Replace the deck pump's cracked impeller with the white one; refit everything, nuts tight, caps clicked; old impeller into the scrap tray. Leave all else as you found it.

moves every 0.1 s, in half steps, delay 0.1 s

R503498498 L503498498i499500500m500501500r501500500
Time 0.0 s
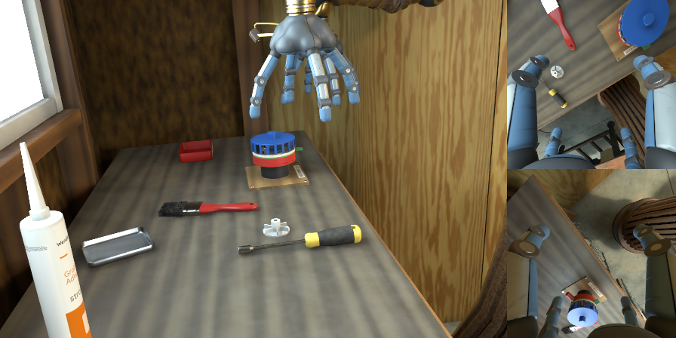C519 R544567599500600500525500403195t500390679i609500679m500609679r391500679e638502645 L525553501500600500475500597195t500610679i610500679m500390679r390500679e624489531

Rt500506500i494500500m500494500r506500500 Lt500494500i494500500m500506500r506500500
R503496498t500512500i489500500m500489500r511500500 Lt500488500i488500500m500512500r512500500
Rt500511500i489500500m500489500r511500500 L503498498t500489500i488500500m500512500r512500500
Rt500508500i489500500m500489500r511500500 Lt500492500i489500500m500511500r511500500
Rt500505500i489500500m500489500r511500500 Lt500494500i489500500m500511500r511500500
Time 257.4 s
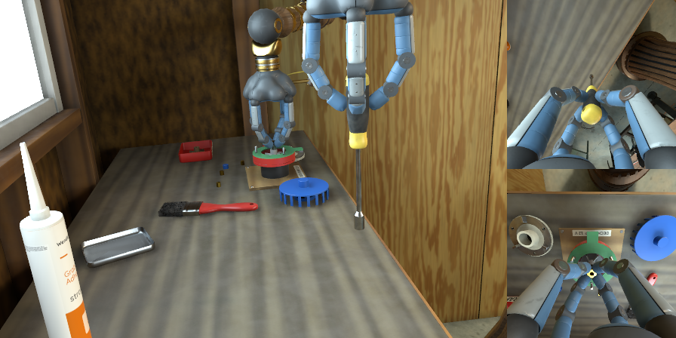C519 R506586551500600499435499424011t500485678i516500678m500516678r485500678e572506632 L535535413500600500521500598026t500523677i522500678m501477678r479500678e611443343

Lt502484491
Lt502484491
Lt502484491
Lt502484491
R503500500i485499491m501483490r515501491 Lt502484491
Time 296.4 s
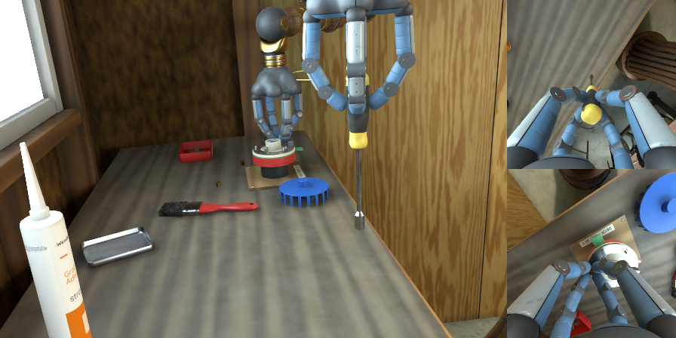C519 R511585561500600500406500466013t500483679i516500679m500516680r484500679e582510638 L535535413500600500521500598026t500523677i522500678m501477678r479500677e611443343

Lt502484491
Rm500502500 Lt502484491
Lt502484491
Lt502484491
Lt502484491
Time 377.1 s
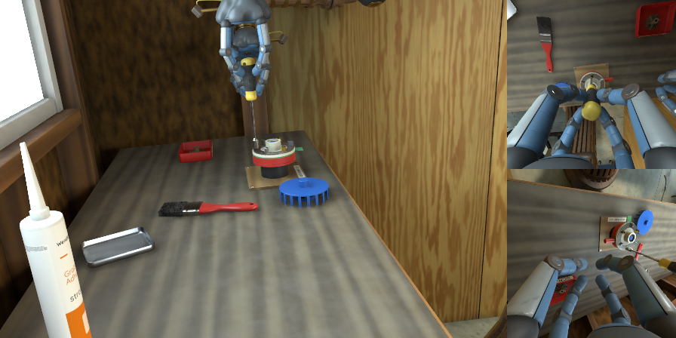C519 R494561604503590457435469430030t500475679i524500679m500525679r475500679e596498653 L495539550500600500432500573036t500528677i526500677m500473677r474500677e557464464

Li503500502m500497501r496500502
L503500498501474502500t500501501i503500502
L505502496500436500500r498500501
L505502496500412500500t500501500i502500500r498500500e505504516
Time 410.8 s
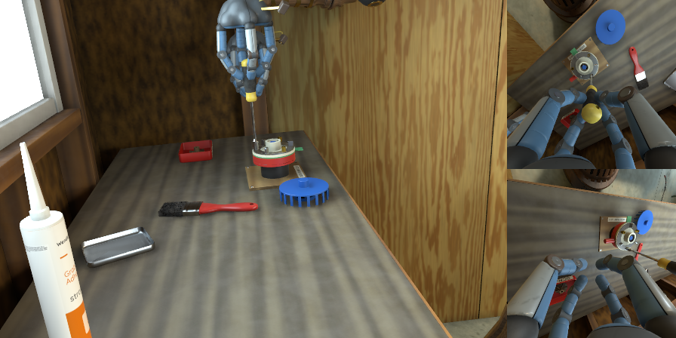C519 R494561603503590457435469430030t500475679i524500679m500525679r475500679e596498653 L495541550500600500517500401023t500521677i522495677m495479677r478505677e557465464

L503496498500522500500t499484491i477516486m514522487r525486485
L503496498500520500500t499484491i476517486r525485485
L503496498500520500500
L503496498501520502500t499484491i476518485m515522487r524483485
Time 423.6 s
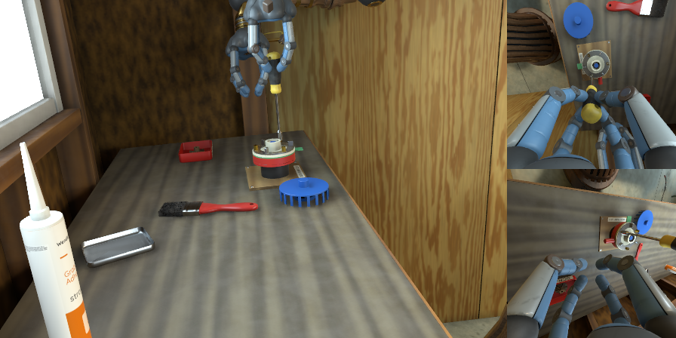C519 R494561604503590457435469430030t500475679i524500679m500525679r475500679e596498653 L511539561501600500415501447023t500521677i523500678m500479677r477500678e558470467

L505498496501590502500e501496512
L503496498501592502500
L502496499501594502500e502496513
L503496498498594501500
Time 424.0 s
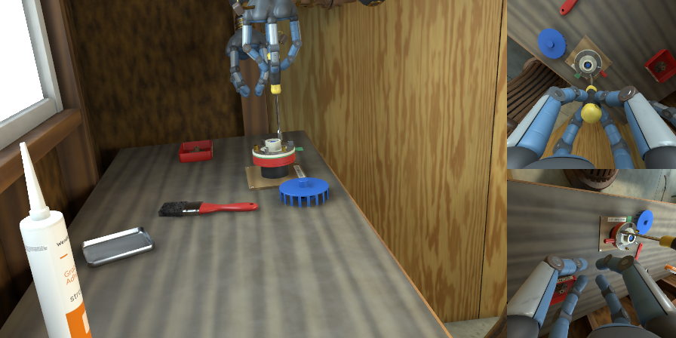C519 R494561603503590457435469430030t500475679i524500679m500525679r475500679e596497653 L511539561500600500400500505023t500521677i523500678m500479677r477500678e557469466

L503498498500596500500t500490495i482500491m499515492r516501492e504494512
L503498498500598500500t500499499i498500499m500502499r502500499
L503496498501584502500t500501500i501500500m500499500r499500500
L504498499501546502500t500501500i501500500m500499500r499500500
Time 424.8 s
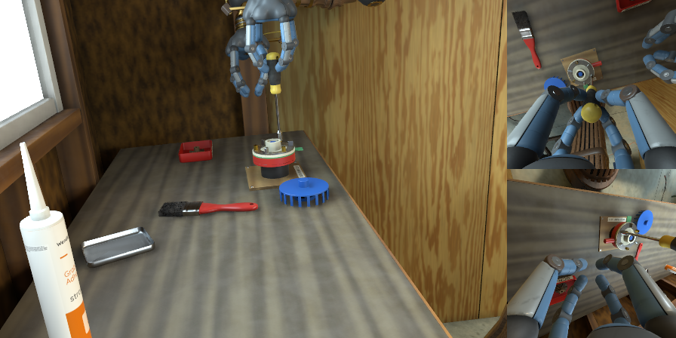C519 R494561604503590457435469430030t500475679i524500679m500525679r475500679e596498653 L511539561500600499446501584030t500525677i526500678m500476676r474500677e558468467

L503498498500484500500t500503501i503500501m500497501r497500501
L503500498500448500500t500503501m500497502e503498515
L503502498501418502500t500503501i502500501m500497502r498500501
L503500498501406502500
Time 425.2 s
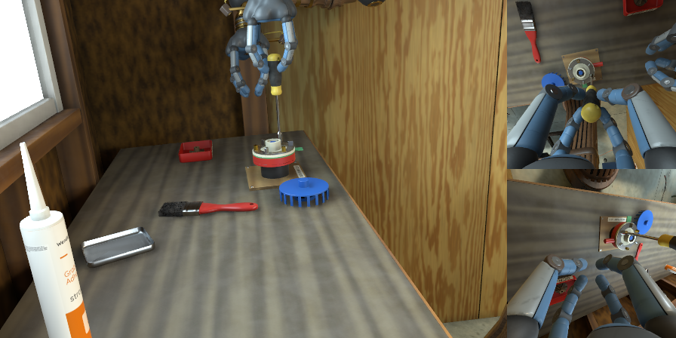C519 R494561604503590457435469430030t500475679i524500679m500525679r475500679e596498653 L511540561500600499425501567037t500529678i529500678m500472678r471500678e557468467

L505502496502406499500t500501501m500498501e502508513
L505502496500406500500t500501501r499500501
L503502498500406500500
L504502499500406500500e505508511
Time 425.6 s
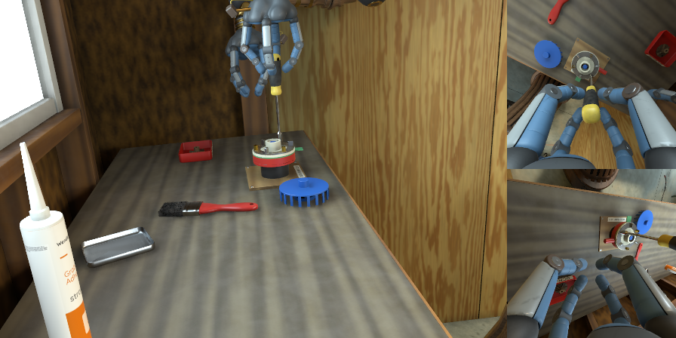C519 R494561603503590457435469430030t500475679i524500679m500525679r475500679e596498653 L511540561500600500400500501041t500530679i530500678m500470679r470500679e558470466

L504500499500404500500
L503498498500404500500e504502512
L505498496500406500500
L505496496500406500500
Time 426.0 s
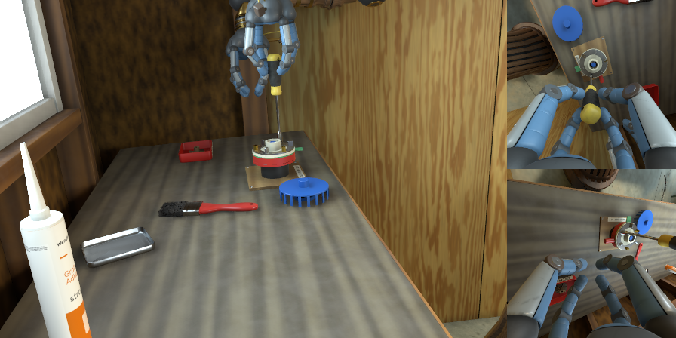C519 R494561604503590457435469430030t500475679i524500679m500525679r475500679e596498653 L511541561500600500420500441041t500531679i530500678m500470679r469500679e558471466

L506498498500406500500e503506515
L503498498500406500500
L502496499500406500500e503498515
L503498498500406500500
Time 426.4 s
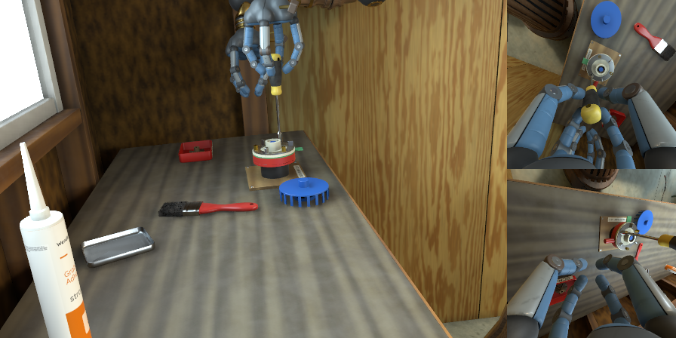C519 R494561604503590457435469430030t500475679i524500679m500525679r475500679e596498653 L511541561500600500488500401041t500531679i530500678m500470679r469500679e558472466

L503498498500406500500
L503498498500406500500
L503498498500406500500e503502515
L505500496500406500500
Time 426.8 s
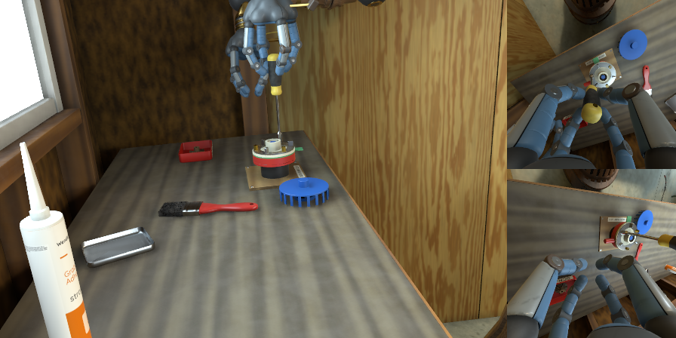C519 R494561604503590457435469430030t500475679i524500679m500525679r475500679e596498653 L511541561500600500549500413041t500531679i530500678m500470679r469500679e558474467

L505498496500406500500
L503498498500406500500e505506514
L504498499500406500500
L503496498500406500500
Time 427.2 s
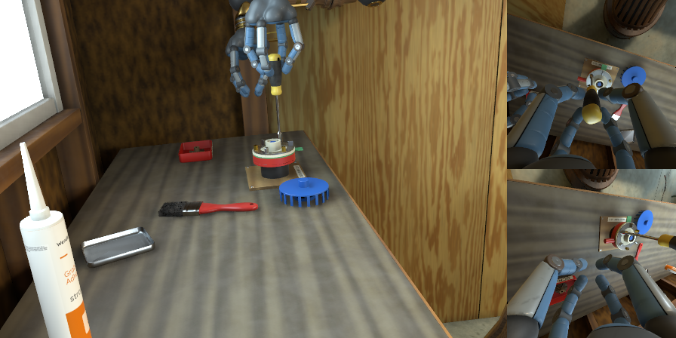C519 R494561604503590457435469430030t500475679i524500679m500525679r475500679e596498653 L511541561500600500594500467041t500531679i530500678m500470679r469500679e558475467

L503498498500406500500e505508514
L503498498500406500500
L505498496500406500500e504506512
L505498496501406502500
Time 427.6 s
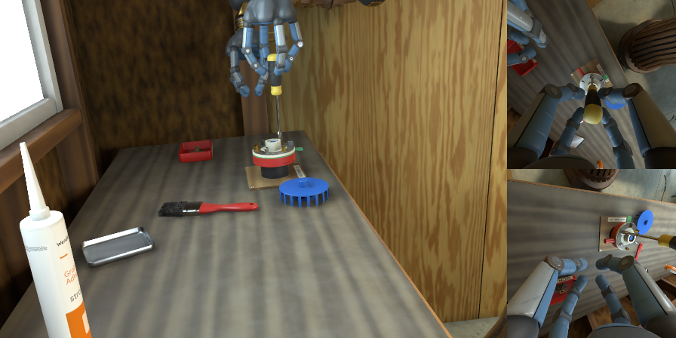C519 R494561604503590457435469430030t500475679i524500679m500525679r475500679e596498653 L511541561501600500589500546041t500531679i530500678m500470679r469500679e559477468

L503498498500406503500
L503498498500406500500
L503498498500406500500t500495500i496500501m500505500r506500500
L503498498500406500500e513532521
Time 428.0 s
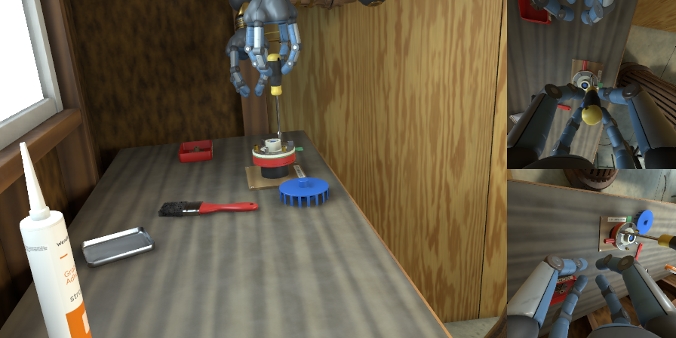C519 R494561604503590457435469430030t500475679i524500679m500525679r475500679e596498653 L511541561500600500536500593041t500530679i530500679m500470679r470500679e559480468

L503498498500414500500t500495500i495500500m500505500r506500500e517546527
L506500498500448500500t500499499m500502499r503500498
L506500498498494501500t500494497i490500495m500509496r509500495
L503498498500548503500t500488494i483500491m500517491r517500491e490458500
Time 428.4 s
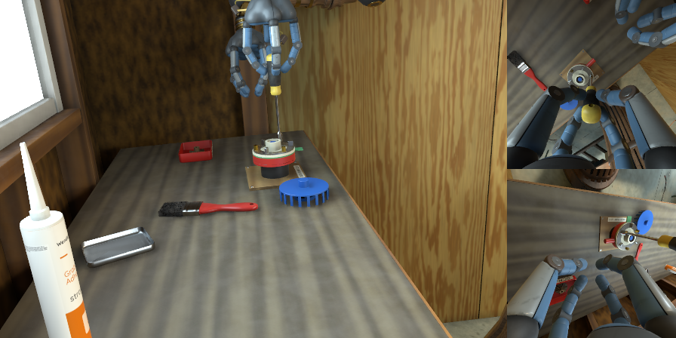C519 R494561604503590457435469430030t500475679i524500679m500525679r475500679e596498653 L511541561501600500488500599032t500526679i526500679m500474679r475500679e561487470

L503498498501586502500t500484492i477500487m500523488r523500488e481426491
L501496494500598500500r522499488e488432497
L502496496500598500500t500486493i478501488
L503496498502596499500e500484507
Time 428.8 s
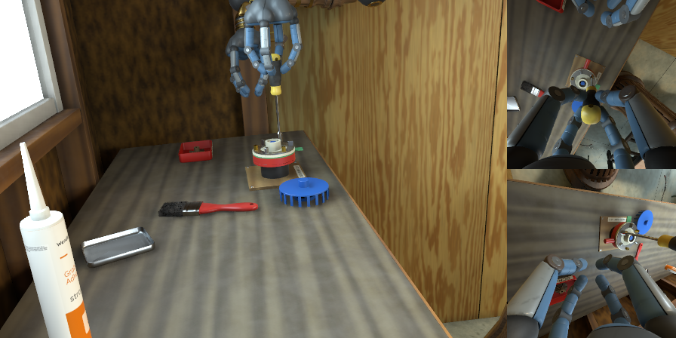C519 R494561603503590457435469430030t500475679i524500679m500525679r475500679e596498653 L511541561500600499548501588028t500523678i524499678m500476678r477500678e558475467

L503496498502594499500
L503496498500594500500
L504496499500594500500e504494512
L503496498500594500500
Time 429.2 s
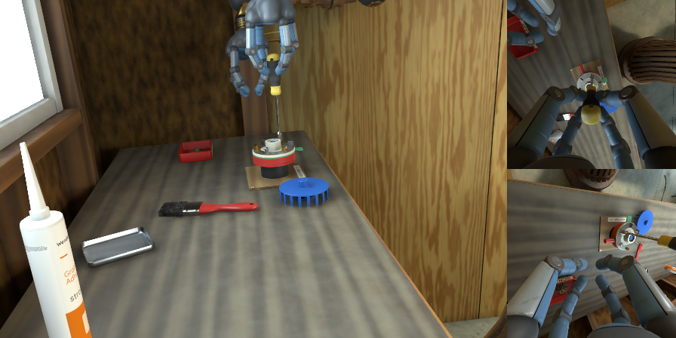C519 R494561604503590457435469430030t500475679i524500679m500525679r475500679e596498653 L511541561500600500594500534028t500524678i524499678m500476678r477500678e558474467

L503496498500594500500
L503498498500594500500e504494509
L503498498501594502500
L503496498501594502500e501492509
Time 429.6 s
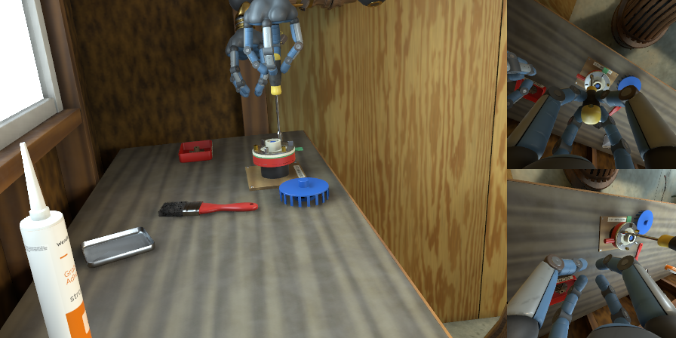C519 R494561604503590457435469430030t500475679i524500679m500525679r475500679e596498653 L511541561500600500593500464028t500523678i524499678m500476678r477500678e558473466

L503496498500594500500
L503496498500594500500
L504498499500594500500e504492512
L503498498501594502500
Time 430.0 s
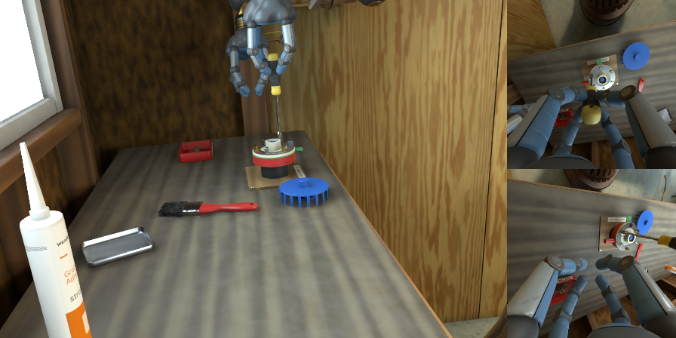C519 R494561604503590457435469430030t500475679i524500679m500525679r475500679e596497653 L511541561501600500546500411028t500523678i524499678m500476678r477500678e558471467

L503496498501594502500m499522487r520499489
L505496496500594500500e502496513
L503498498500594500500
L504496499501594502500e501494512
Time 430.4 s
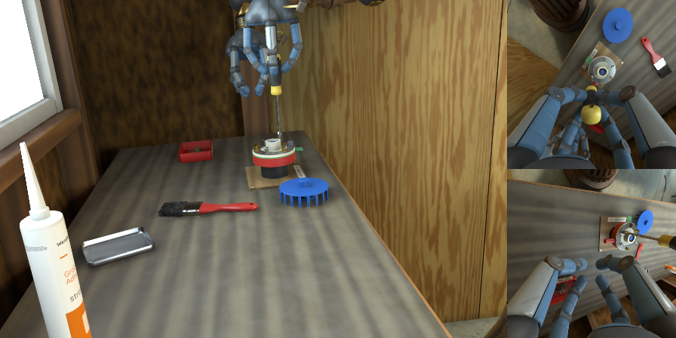C519 R494561603503590457435469430030t500475679i524500679m500525679r475500679e596498653 L511541561500600500476500403027t500524678i524499678m500476678r477501678e558470467

L504496499501594502500
L503496498501594502500
L503496498500594500500e505498511
L505498496500594500500
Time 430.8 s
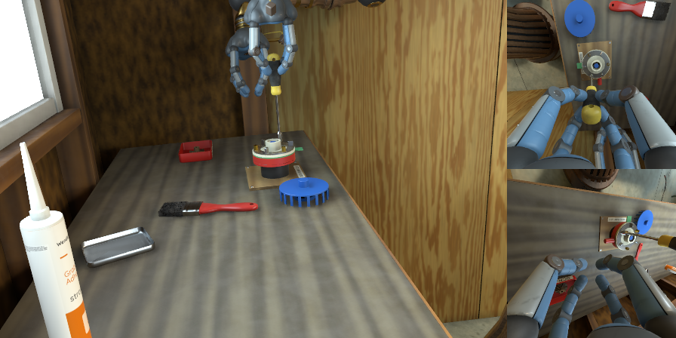C519 R494561604503590457435469430030t500475679i524500679m500525679r475500679e596498653 L511541561500600500423500436027t500524678i524499678m500476678r477501678e557470466

L505498496501594502500e501496509
L503498498501594502500
L503496498500594500500
L503496498500594500500e502494516
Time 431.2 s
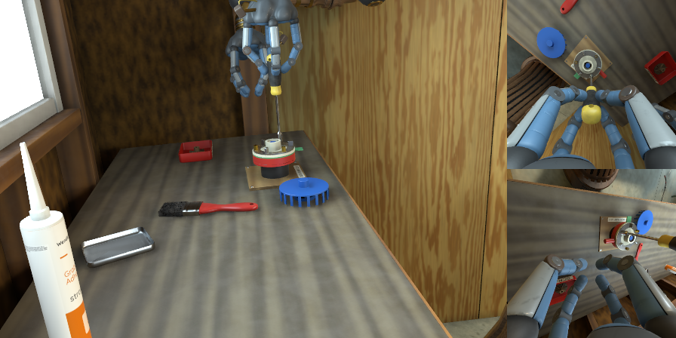C519 R494561604503590457435469430030t500475679i524500679m500525679r475500679e596497653 L511541561500600500401500512027t500524678i524500678m500476678r477501678e557469466

L503496498500594500500t500492496i488501494m500512494r511499495
L503496498500594500500t500499500i499500500m500501500r501500500
L505496496502586499500t500501500i501500500m500499500r499500500e502498513
L505498496500550500500t500502500i501500500m500499500r499500500
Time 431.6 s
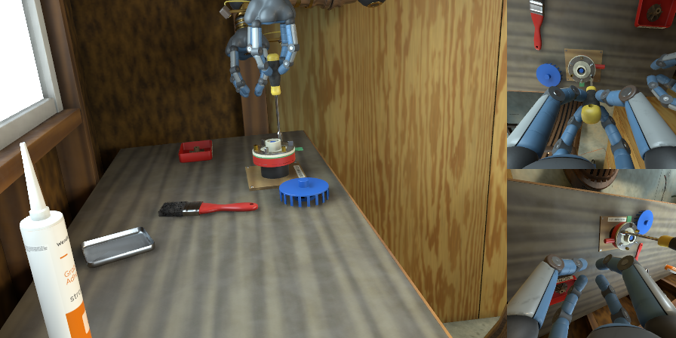C519 R494561604503590457435469430030t500475679i524500679m500525679r475500679e596498653 L511541561500600500433501574030t500525679i525499679m500475679r476501679e557468467

L503498498501516502500t500502499i501500499m500499499r498500499
Lt500502499i502500499m500498499r498500499
Lt500502499i503500499m500497499r497500499
Lt500502500
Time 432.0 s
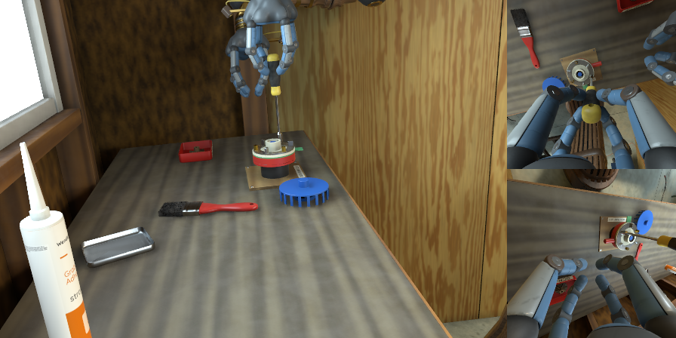C519 R494561604503590457435469430030t500475679i524500679m500525679r475500679e596498653 L511541561500600500444500583034t500527678i527499678m500473678r473501678e557467466

L505498496500484500500t500502501i502501501m500498501r497499501
L505498496500448500500t500502501m500498501
L503498498500418500500i501501501
L503498498500406500500i501500500e503502515
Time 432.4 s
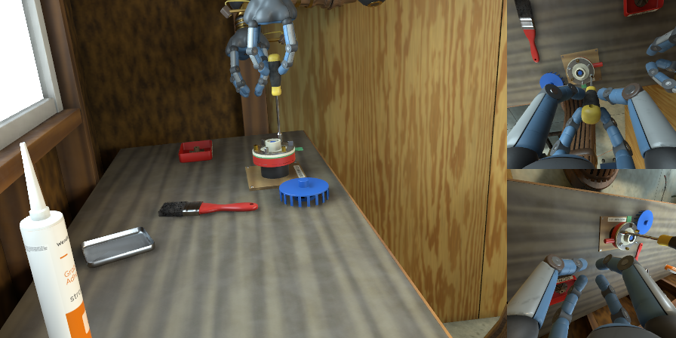C519 R494561604503590457435469430030t500475679i524500679m500525679r475500679e596498653 L511541561500600500430500572039t500529678i530500679m500471678r471500678e557468466

L503498498500406500500r499500500
L503496498500406500500
L503498498500406500500e503504515
L503498498500406500500
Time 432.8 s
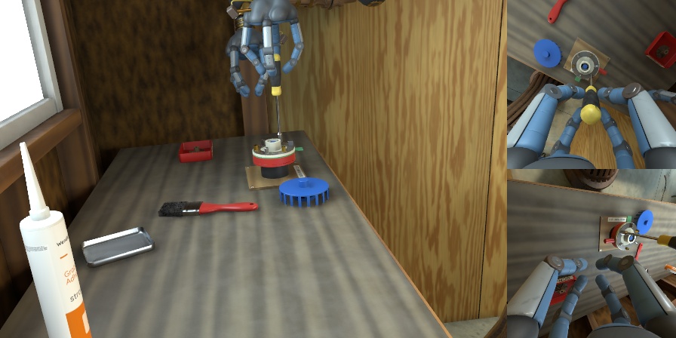C519 R494561604503590457435469430030t500475679i524500679m500525679r475500679e596498653 L511541561500600500400500499040t500530678i531500679m500470678r470500678e557469466

L503498498500406500500e504502512
L504498499500406500500
L503496498500406500500
L505498496500406500500e502500513
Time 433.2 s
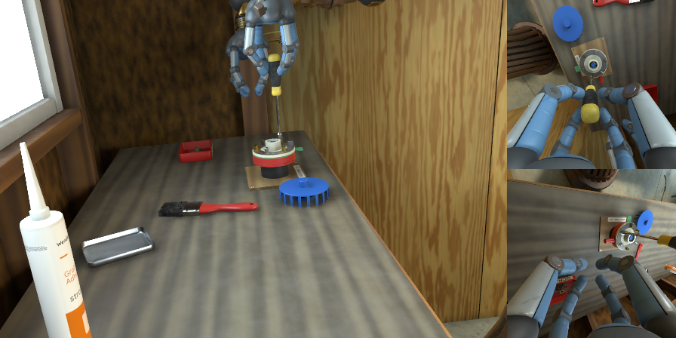C519 R494561604503590457435469430030t500475679i524500679m500525679r475500679e596498653 L511541561500600500426500433040t500530678i531500679m500470678r470500678e557470466

L505500496500406500500
L503498498500406500500
L503498498500406500500
L503498498500406500500e503502515
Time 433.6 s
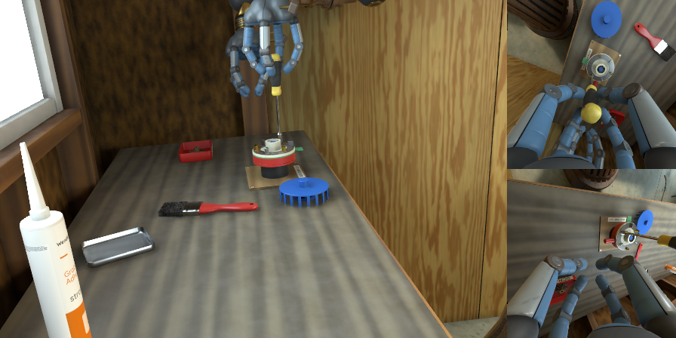C519 R494561604503590457435469430030t500475679i524500679m500525679r475500679e596498653 L511541561500600500480500402040t500530678i531500679m500470678r470500678e557470466

L503498498500406500500
L503496498500406500500
L506498498500406500500e503502515
L503498498500406500500
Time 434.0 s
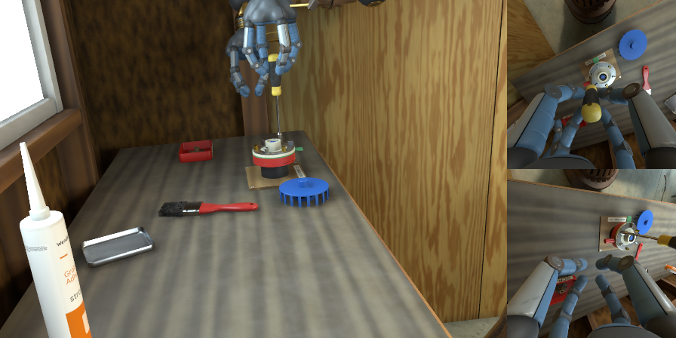C519 R494561604503590457435469430030t500475679i524500679m500525679r475500679e596498653 L511541561500600500557500418040t500530678i531500679m500470678r470500678e558471467

L503498498500406500500
L505500496500406500500e505510511
L503498498501406502500
L503496498501406502500e503502510
